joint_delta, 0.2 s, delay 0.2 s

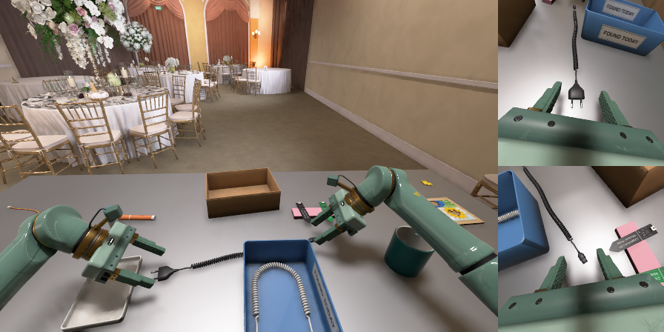R joints 63 37 -39 76 -126 102 -89, 604 -214 41, 11 60 -80, 99 -17 1, 57. L joints 43 42 -23 94 -115 102 -94, 512 200 44, 3 -79 -62, -100 -3 0, 71. Torso joints 263. Base. Camera 189 -4 475, 88 -4 -48, -5 -100 0

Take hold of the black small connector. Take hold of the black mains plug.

R503496495494496499500500 L503498493496496499500500 B500500500
